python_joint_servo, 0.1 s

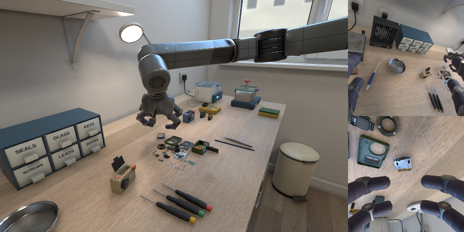R joints 80 19 -87 72 -132 97 -154, 727 -95 67, 32 -47 -82, 88 46 8, 45, tips 22 -32 156, 22 32 156, -22 32 156, -22 -32 156. L joints -9 31 60 134 86 -95 95, 488 501 322, 79 -39 -48, -20 -89 40, 151, tips 22 88 176, 22 -88 176, -22 -88 176, -22 88 176. Torso joints 552. Camera 307 416 356, 53 -76 -37, -82 -57 -1
right.servo_j([1.394, 0.337, -1.526, 1.258, -2.305, 1.699, -2.693])
right.gripper.move(0.045)
right.move_thumb(0.022, -0.032, 0.156)
right.move_index(0.022, 0.032, 0.156)
right.move_middle(-0.022, 0.032, 0.156)
right.move_ring(-0.022, -0.032, 0.156)
left.servo_j([-0.155, 0.537, 1.041, 2.339, 1.506, -1.651, 1.656])
left.gripper.move(0.151)
left.move_thumb(0.022, 0.088, 0.176)
left.move_index(0.022, -0.088, 0.176)
left.move_middle(-0.022, -0.088, 0.176)
left.move_ring(-0.022, 0.088, 0.176)
torso.move(0.552)

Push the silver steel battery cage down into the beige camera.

right.servo_j([1.422, 0.293, -1.614, 1.201, -2.272, 1.676, -2.769])
right.gripper.move(0.044)
right.move_middle(-0.022, 0.032, 0.155)
right.move_ring(-0.022, -0.033, 0.156)
left.servo_j([-0.154, 0.538, 1.042, 2.339, 1.508, -1.652, 1.658])
